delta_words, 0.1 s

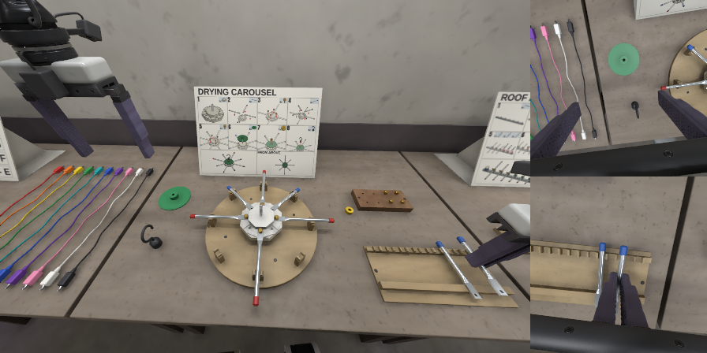R 466 396 156, 0 100 0, 100 0 -8, 7. L -321 219 316, 0 100 0, 100 0 -4, 128. Base. Camera 1227, 0 68 73, 100 0 0

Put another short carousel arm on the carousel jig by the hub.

R left 4 up 19 away 1 cw 7 close 7
